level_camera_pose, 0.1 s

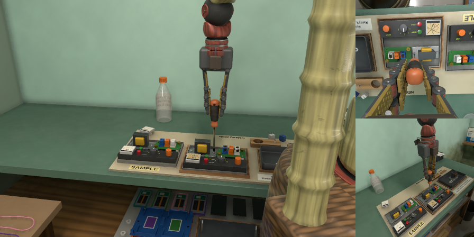R 109 318 878, 1 100 0, -99 1 17, 26. Base. Camera 1375, 0 37 93, 100 1 0
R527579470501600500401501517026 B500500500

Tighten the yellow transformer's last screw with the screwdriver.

R527581469501600500401501517016
